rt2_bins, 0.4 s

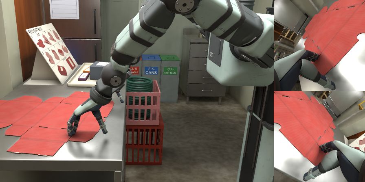R 501 -91 868, -8 1 -100, 98 -17 -8, 81, tips 13 -10 103, 18 89 104, 3 89 106, -11 90 102. L 547 175 868, -8 1 -100, -98 17 8, 81, tips 13 11 103, 18 -89 104, 3 -87 106, -11 -90 102. Base. Camera 426 926 1244, -3 -95 -31, -100 2 2

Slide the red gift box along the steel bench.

0 87 135 132 128 128 128 0 128 128 128 128 128 128 128 128 128 128 128 128 87 136 132 128 128 128 0 128 128 128 128 128 128 128 128 128 128 128 128 128 128 128
